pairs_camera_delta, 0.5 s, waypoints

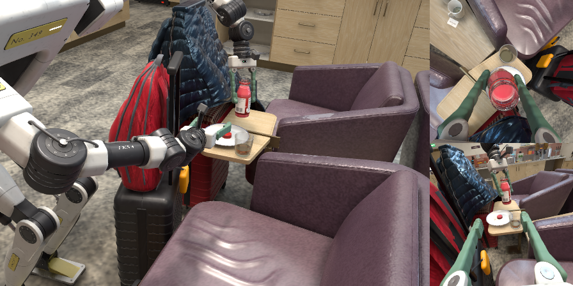R -9 -57 1300, 29 -29 91, 95 16 -26, 90. L 110 -168 1545, 5 99 16, -95 9 -30, 54. Camera 1361, 6 -87 -49

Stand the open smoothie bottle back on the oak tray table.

R: position x=+0 y=+0 z=+0 | L: position x=+57 y=+1 z=+133 rotation rx=+2.8 ry=-6.3 rz=-3.8 grip=-9
